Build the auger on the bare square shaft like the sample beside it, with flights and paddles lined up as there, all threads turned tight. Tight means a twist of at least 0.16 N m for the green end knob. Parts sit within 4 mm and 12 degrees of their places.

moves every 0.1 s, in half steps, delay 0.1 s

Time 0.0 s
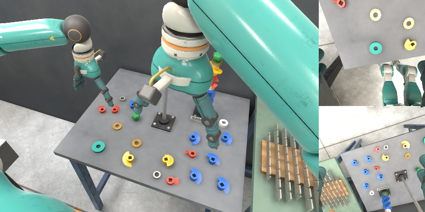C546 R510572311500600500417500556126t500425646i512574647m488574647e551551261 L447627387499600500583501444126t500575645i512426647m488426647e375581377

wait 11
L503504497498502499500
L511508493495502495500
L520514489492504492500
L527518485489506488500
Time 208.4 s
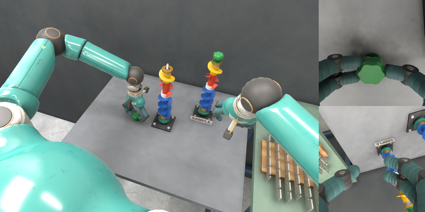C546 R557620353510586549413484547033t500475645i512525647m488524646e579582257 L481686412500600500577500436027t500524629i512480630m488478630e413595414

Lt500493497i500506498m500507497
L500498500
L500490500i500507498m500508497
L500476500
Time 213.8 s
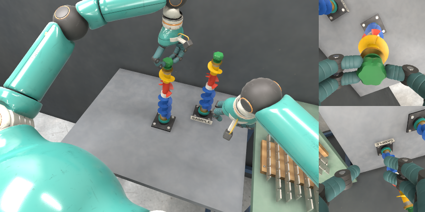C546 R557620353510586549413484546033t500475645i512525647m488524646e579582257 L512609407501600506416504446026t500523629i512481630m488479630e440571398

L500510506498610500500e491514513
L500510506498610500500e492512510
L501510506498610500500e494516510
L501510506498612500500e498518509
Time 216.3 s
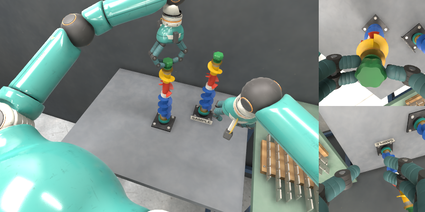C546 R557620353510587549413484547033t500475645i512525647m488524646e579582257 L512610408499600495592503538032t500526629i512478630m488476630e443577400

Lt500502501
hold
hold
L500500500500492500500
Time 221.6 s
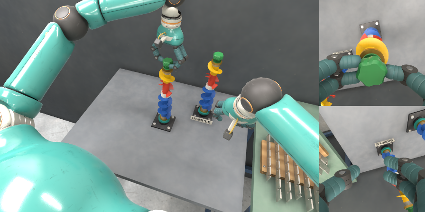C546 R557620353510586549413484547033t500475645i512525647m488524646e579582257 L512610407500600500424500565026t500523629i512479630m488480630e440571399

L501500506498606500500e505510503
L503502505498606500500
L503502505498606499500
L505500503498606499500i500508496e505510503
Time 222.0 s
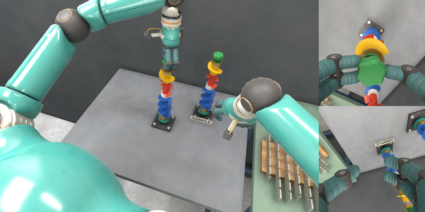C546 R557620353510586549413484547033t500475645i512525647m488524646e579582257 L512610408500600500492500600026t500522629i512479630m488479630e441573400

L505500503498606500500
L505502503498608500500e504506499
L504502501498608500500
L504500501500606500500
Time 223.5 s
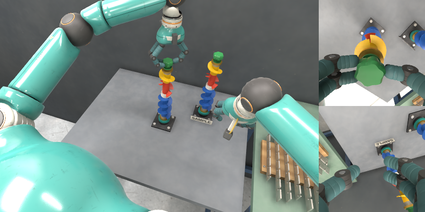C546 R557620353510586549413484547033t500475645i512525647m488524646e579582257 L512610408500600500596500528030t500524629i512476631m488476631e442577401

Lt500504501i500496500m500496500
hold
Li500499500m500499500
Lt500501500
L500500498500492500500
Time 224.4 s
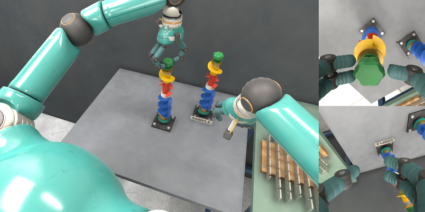C546 R557620353510586549413484547033t500475645i512525647m488524646e579582257 L513610408500600500583500556039t500528629i512472631m488472631e442577400

L499498502500394500500
L498500500502394501500e497490497
L500500500502394501500
L500500500502394500500
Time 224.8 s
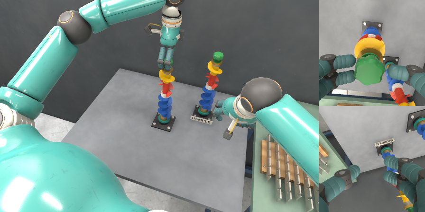C546 R557620353510586549413484547033t500475645i512525647m488524646e579582257 L512610408500600500520500598039t500528629i512472631m488472631e441574400

L500502500500394500500e495488495
L498500499500394500500
L498498499502394500500
L500500498502394501500
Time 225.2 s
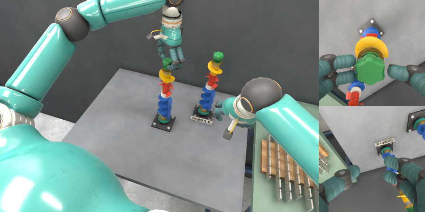C546 R557620353510587549413484547033t500475645i512525647m488524646e579582257 L512610408500600500437500578039t500528629i512472631m488472631e440572399

L500500500500394502500e498486492
L500500500500394500500
L500500500502394500500
L500502498502396501500e496486491
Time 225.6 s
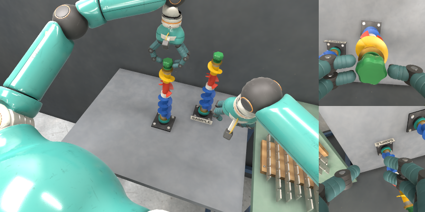C546 R557620353510586549413484547033t500475645i512525647m488524646e579582257 L512610408500600500402500520039t500528629i512472631m488472631e440570398

L500500498502396501500
L500498498502394500500
L500498500502394500500
L500500500502394500500e500484492
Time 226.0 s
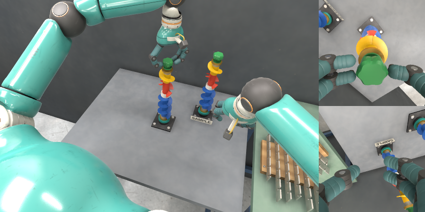C546 R557620353510587549413484547033t500475645i512525647m488524646e579582257 L512610407500600500416500446039t500528629i512472631m488472631e439567397

L502500500502394500500
L501500498500394500500
L502502500500394500500e501486489
L502500501502394501500
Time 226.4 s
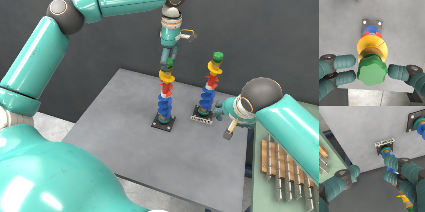C546 R557620353510586549413484547033t500475645i512525647m488524646e579582257 L512610407500600500479500402039t500528629i512472631m488472631e439565395

L500500500502396501500
L500500500502402500500t500496500i500504500m500504500e501482487
L500500500500438500500t500495500i500505500m500505500
L500500500500478500500i500505500m500505500
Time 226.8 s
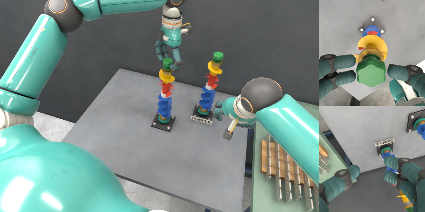C546 R557620353510587549413484547033t500475645i512525647m488524646e579582257 L512610408500600500552500415037t500528629i512473631m488473631e440561392

L500500500500496500500t500497500i500505500m500505500
Lt500503500i500505500m500505500
L500500500t500501499i500501499m500501499
Lt500497498i500502499m500503498
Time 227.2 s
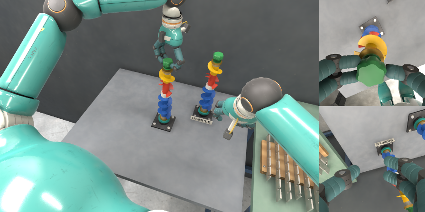C546 R557620353510586549413484547033t500475645i512525647m488524646e579582257 L512610407500600500561500421029t500525630i512479631m488478631e440560392

Lt500492496i500505497m500506496
L502500500500508500500t500492496i500506497m500507497
L500500500500544500500t500491497i500508497m500509497
L500500500500582500500
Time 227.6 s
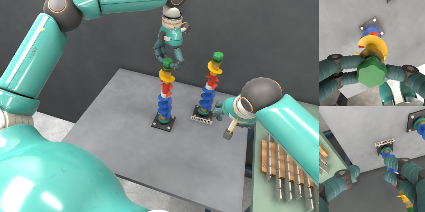C546 R557620353510586549413484547033t500475645i512525647m488524646e579582257 L512610408500600500556500417026t500523628i512480629m488479630e440561392

L498500500498602500500m500509497e499514511
L498500500498606500500
L498500500498606499500
L498500500498608499500e498512509
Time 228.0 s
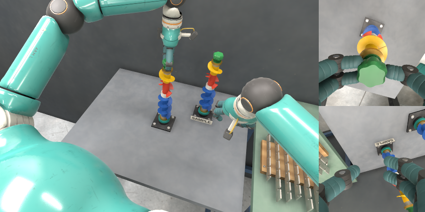C546 R557620353510586549413484547033t500475645i512525647m488524646e579582257 L512610407500600500485500401026t500523629i512481630m488480630e440564394

L498500500498608500500
L499500502498606500500
L499500502498606499500e498512509
L497500503498606499500
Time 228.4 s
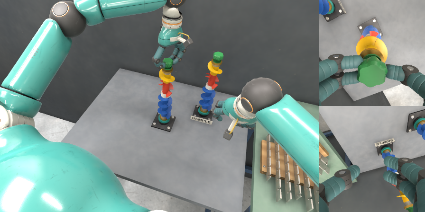C546 R557620353510586549413484547033t500475645i512525647m488524646e579582257 L512610407500600500419500441026t500524629i512481630m488480630e440567396

L499500504500606500500
L499500504498606500500e501512506
L500500506498606499500
L500500506498606499500
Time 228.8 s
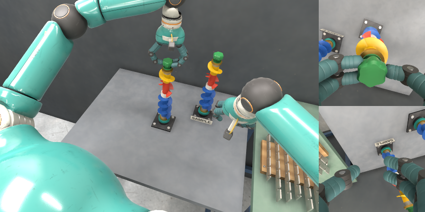C546 R557620353510586549413484547033t500475645i512525647m488524646e579582257 L512610407500600500401500516026t500524629i512481630m488480630e440569398

L500500506500606500500e501510504
L501500506500606500500
L501500506498606500500
L503500505498606499500e503508503
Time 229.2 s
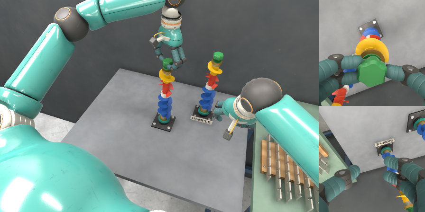C546 R557620353510586549413484547033t500475645i512525647m488524646e579582257 L512610407500600501441499581026t500523629i512481630m488480630e440572399

L503502505498606499500
L503500505498606500500
L505500505498606500500e508508500
L505502503498606500500
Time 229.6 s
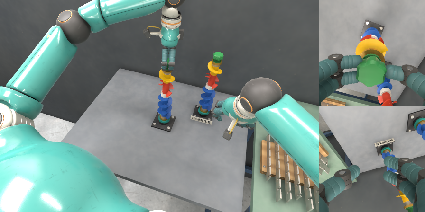C546 R557620353510586549413484547033t500475645i512525647m488524646e579582257 L512611408500600500516500599026t500523629i512481630m488479630e441575400

L505500503498606499500
L504500501498606500500e506510500
L504500501500606500500
L504500501500600500500e504504499
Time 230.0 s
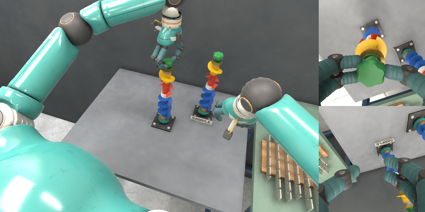C546 R557620353510587549413484547033t500475645i512525647m488524646e579582257 L512611408500600500581500559026t500522629i512480630m488479631e442577401

L504500501498564500500
hold
hold
hold
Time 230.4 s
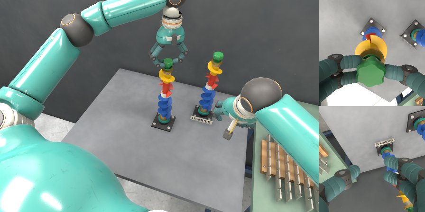C546 R557620353510586549413484547033t500475645i512525647m488524646e579582257 L512611408500600500597501525027t500523629i512480631m488478631e442577401

Lt500496498i500504498m500505498
Lt500499500i500501500m500501500
Lt500502500i500499500m500499500
Lt500503500i500498500m500498500
L502502500t500504500i500497500m500497500
Lt500505500i500494499m500495499
Lt500503500i500494499
L500500500i500496500m500498500
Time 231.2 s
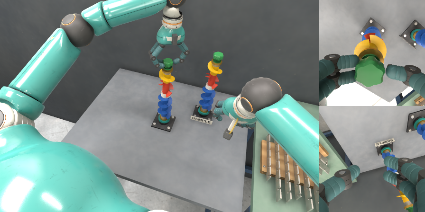C546 R557620353510586549413484547033t500475645i512525647m488524646e579582257 L513611408500600500597500525034t500527629i512476631m488474631e443577401

Li500499500
hold
L500500500502478500500t500500501
L500498500502436500500
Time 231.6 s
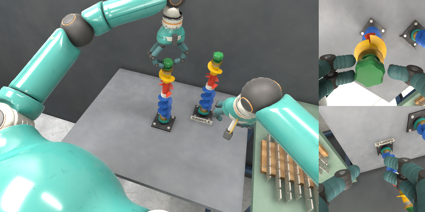C546 R557620353510586549413484547033t500475645i512525647m488524646e579582257 L512611408499600500596501527039t500528629i512472630m488472631e443577401

L500498500502404500500e495490497
L498500500500394500500e492474492
L498500500500394500500
L498500500502394500500e492480494
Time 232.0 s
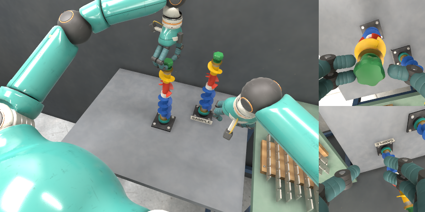C546 R557620353510587549413484547033t500475645i512525647m488524646e579582257 L512611408500600500558500582039t500529630i512472630m488472631e442575400

L500500500502394500500
L500500500502394500500
L498500500500394502500e499488494
L498500500500394502500
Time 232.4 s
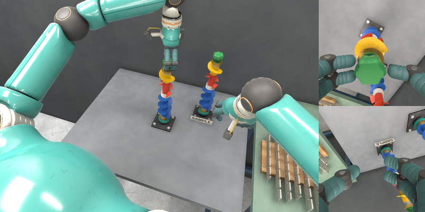C546 R557620353510586549413484547033t500475645i512525647m488524646e579582257 L512611408500600500483500599039t500529630i512472630m488472631e440572399

L500500500502392500500
L500500498502394500500e497488495
L498500499502394500500
L500500498502394500500e498484492
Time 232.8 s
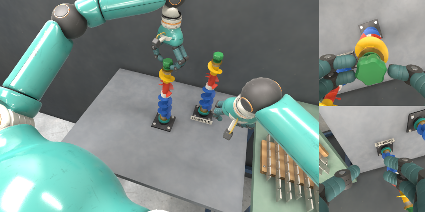C546 R557620353510587549413484547033t500475645i512525647m488524646e579582257 L512611408500600500419500558039t500529630i512472630m488472631e440569398

L500500500502394500500
L500498500500392502500
L500500500500392500500
L501500498502394500500
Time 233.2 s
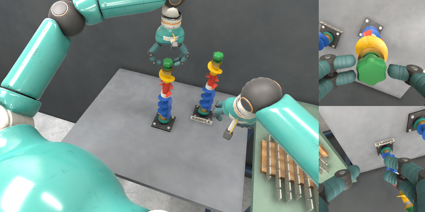C546 R557620353510586549413484547033t500475645i512525647m488524646e579582257 L512610408500600500402500483039t500529630i512472630m488472631e439567396

L500500498502394501500e500486492
L500500498502394501500
L502500500502394500500e499484490
L502502500502394500500
